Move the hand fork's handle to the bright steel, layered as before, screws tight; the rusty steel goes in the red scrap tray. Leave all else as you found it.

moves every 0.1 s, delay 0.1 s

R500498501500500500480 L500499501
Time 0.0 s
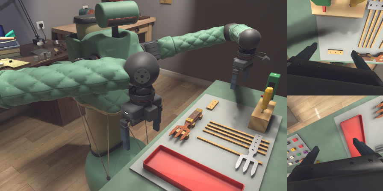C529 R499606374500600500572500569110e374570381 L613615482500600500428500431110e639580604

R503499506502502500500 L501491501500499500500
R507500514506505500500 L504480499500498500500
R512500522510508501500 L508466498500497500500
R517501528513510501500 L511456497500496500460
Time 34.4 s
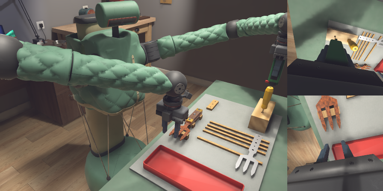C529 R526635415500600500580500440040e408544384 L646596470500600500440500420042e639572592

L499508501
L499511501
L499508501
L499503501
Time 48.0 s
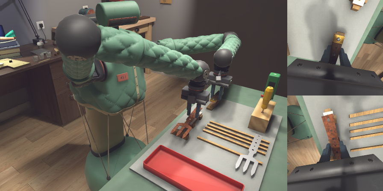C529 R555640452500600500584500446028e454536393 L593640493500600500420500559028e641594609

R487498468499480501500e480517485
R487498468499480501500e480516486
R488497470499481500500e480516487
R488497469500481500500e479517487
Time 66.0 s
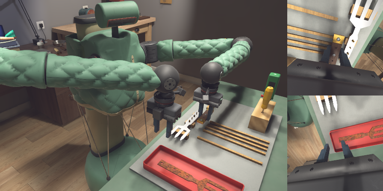C529 R517625404500600500580500440039e394549384 L568640449500600500420500559028e638589554

R502498503
hold
hold
L500499501
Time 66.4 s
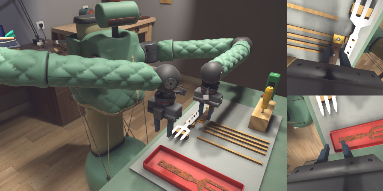C529 R517625404500600500580500440039e394549384 L568640449500600500420500559028e638589554

hold
L495499506
L486499513
L479499518
L476499520500501500500
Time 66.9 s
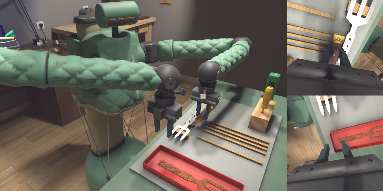C529 R517625404500600500580500440039e394549384 L563640453500600500420500559028e638589555

L481500516
R500499501 L488503510e499500497
L495503505e499501497
hold
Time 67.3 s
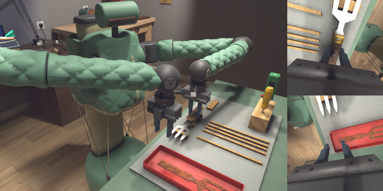C529 R517625404500600500580500440039e394549384 L558642457500600500420500560028e638588554

hold
hold
L499500502
L499501502
L499502501
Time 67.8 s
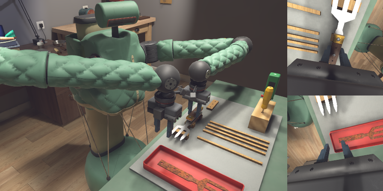C529 R517625404500600500580500440039e394549384 L557642458500600500420500560028e638589554

L500501501
L500501501
L500501501
L500501501
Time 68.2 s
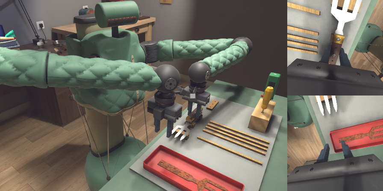C529 R517625404500600500580500440039e394549384 L557644457500600500420500560028e638589554

L500501501
hold
L500500502
hold
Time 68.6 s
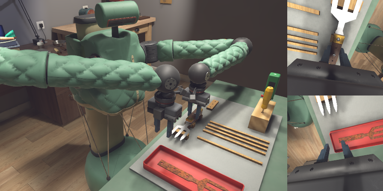C529 R517625404500600500580500440039e394549384 L557644457500600500420500560028e638590554

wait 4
L500500501
L500501501
L500502501
L500502502500500500511
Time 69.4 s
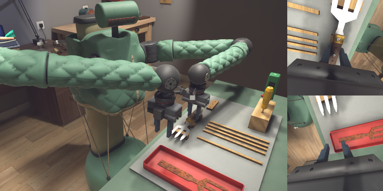C529 R517625404500600500580500440039e394549384 L557645457500600500420500560028e638590554

hold
hold
hold
hold
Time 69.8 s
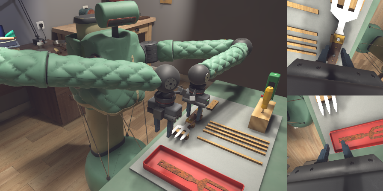C529 R517625404500600500580500440039e394549384 L557646458500600500420500560039e638591554

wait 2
L500486501
L502473501500498500500
L511464502500493499500
L522463504500487500500e501483516
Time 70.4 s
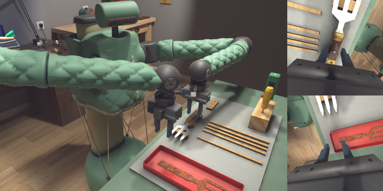C529 R517625404500600500580500440039e394549384 L559638458500600500418500557039e638587555

L531463506499483500500
L533466506500481500500
L535466506500480500500
L535467505500480500500
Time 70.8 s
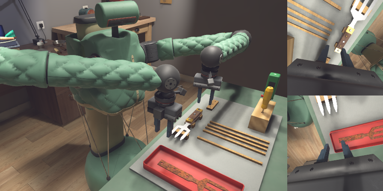C529 R517625404500600500580500440039e394549384 L572623460500600500406500534039e639580566

L535467506500481500500
L535467506500480500500e499487518
L535467506500480500500
L535466506500480499500
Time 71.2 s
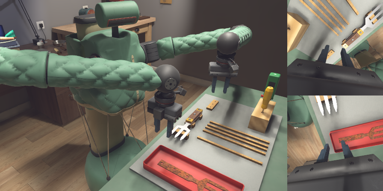C529 R517625404500600500580500440039e394549384 L587610462500600500400500506039e638574575

L535466506500480499500
L535467506500480500500
L535468506500481500500
L536469506500480500531e498490510
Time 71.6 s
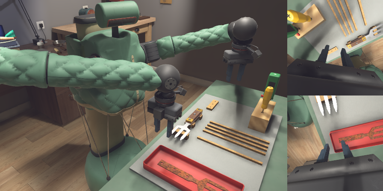C529 R517625404500600500580500440039e394549384 L601597464500600500402500478039e638570581

L537475506500480499500e498491508
L540482506500480499500e499495508
L543489507500481499500e500500507
L544495507500481500500e501503507
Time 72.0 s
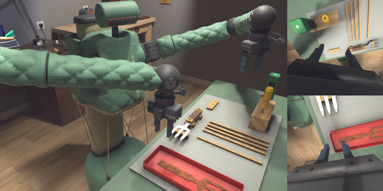C529 R517625405500600500580500440039e394549384 L615590466500600500411500454070e637567585

L546498507500480500500
L546498507499480500500
L543499507499482499500
L537499506500484499500
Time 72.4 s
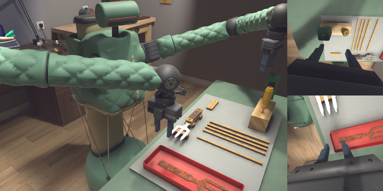C529 R517625405500600500580500440039e394549384 L637589469500600499429499429070e638569591

L528499504500488499500
L518498503500492500500e500500496
L509498502500496500500
L504497502500498499500
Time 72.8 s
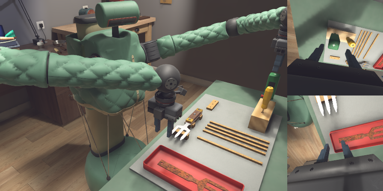C529 R517625405500600500580500440039e394549384 L646589470500600500439500421070e637568592

L500499501500499499500
hold
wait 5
L498498500
hold
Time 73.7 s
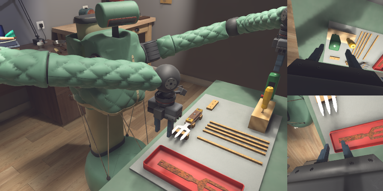C529 R517625405500600500580500440039e394549384 L646589470500600500440500420070e637568592

hold
hold
L499509501
L499521501
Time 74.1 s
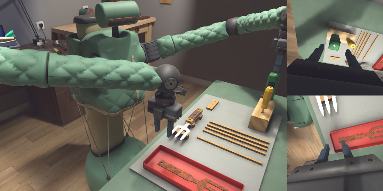C529 R517625405500600500580500440039e394549384 L646589470500600500440500420070e637568591

L499535501
L499540501500499500500e504516502
L499542502
L499534502
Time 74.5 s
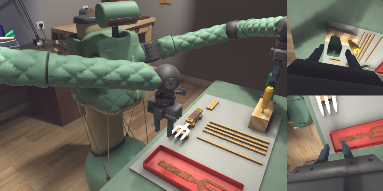C529 R518625405500600500580500440039e394549384 L646604470500600500440500420070e639575594

L498527502
L499517501
L499508500
hold
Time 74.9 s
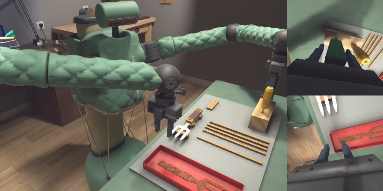C529 R517625405500600500580500440039e394549384 L646614470500600500440500420070e640579595

hold
L499498501500500500460
L499498501500500500460
L499498501500500500460
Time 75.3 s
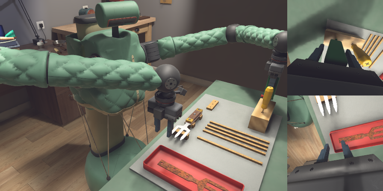C529 R517625405500600500580500440039e394549384 L646615470500600500440500420057e640579595

L499498500500500500460
L499496500500500500490
L499485501500500500490
L499471501500500500490e498489492
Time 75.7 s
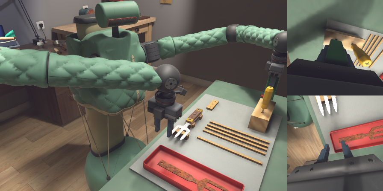C529 R518625405500600500580500440039e394549384 L646615470500600500440500420042e640579595

L498459501e497484490
L498455501e497484487
L499462500e497487489
L499473500
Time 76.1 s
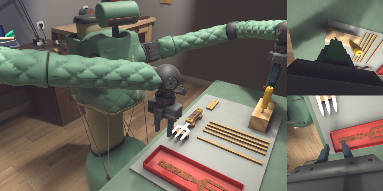C529 R517625405500600500580500440039e394549384 L645600470500600500440500420042e638572593

L499486500
hold
hold
L488497507
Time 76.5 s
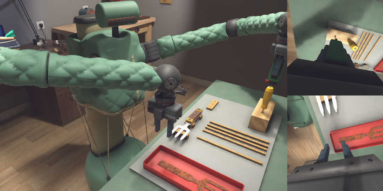C529 R518625405500600500580500440039e394549384 L646595470500600500440500420042e638571593

L475497513
L460498518
L451499517e499499509
L444500511e499497502
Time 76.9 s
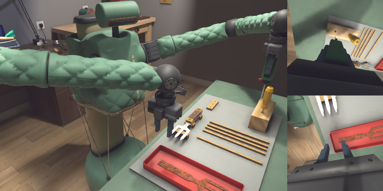C529 R517625405500600500580500440039e394549384 L637595474500600500440500420042e638571597

L442501504e499495492
L441503497e500495485
L441503494e500495480
L440502493e499493476
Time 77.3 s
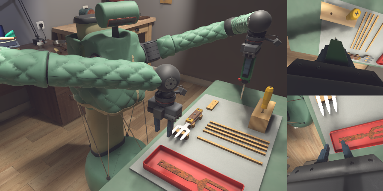C529 R517625405500600500580500440039e394549384 L611597476500600500440500420042e637568595

L442502493e498491474
L441502493e498490472
L443502494e497491470
L446503494e496491469
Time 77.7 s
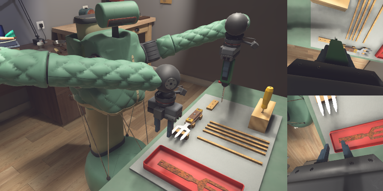C529 R517625405500600500580500440039e394549384 L587599473500600500441500420042e636564586

L452503494e496492470
L463501496e497494476
L475500498e498497483
L486499499
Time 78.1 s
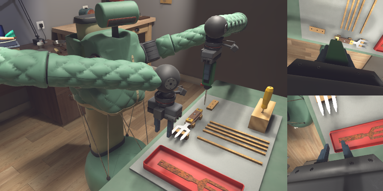C529 R517625404500600500580500440039e394549384 L570600471500600500440501420042e634560577

L493498500
L497497501
hold
hold
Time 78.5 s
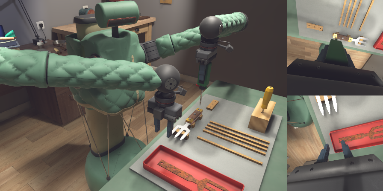C529 R517625404500600500580500440039e394549384 L567600470500600500440500420042e634559576

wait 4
L501498502
hold
hold
hold
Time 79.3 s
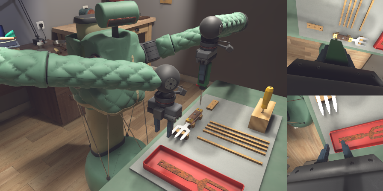C529 R517625404500600500580500440039e394549384 L567600471500600500440500420042e634559576

L500504501
L501510502
L501513502
L501511502
L500509501
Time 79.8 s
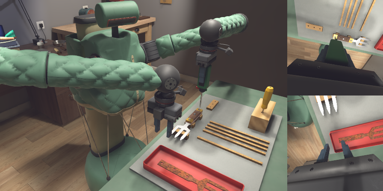C529 R517625404500600500580500440039e394549384 L567605471500600500440500420042e635562576

L500508501
L500509501
hold
L501509502
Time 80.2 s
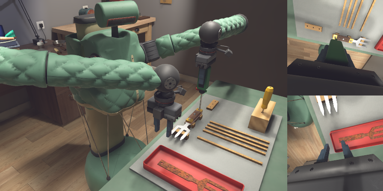C529 R517625405500600500580500440039e395549384 L567605470499600499440499420042e635563576

hold
hold
hold
hold
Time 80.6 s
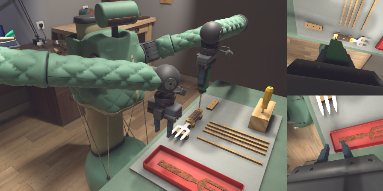C529 R517625404500600500580500440039e395549384 L567605471499600501441501420042e635563576

hold
hold
hold
hold
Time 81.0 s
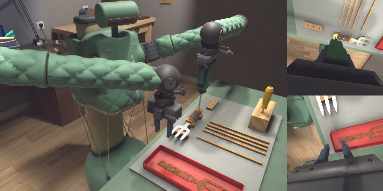C529 R517625404500600500580500440039e395549384 L567606471500600501441501420042e635562576

hold
hold
hold
hold
